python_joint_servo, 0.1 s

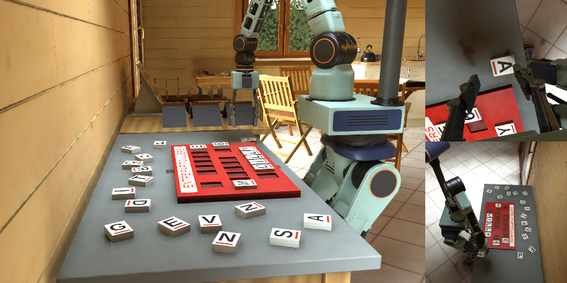R joints 54 22 3 133 -2 26 42, 246 -268 74, 0 1 -100, -100 2 0, 66. Torso joints 370. Base. Camera 550 1231 359, -12 -97 -23, -99 12 0
arm.servo_j([0.948, 0.378, 0.059, 2.321, -0.041, 0.447, 0.730])
arm.gripper.move(0.066)
torso.move(0.370)
base.move(0.000, 0.000, 0.000)

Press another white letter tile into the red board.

arm.servo_j([0.954, 0.423, 0.040, 2.354, -0.034, 0.368, 0.741])
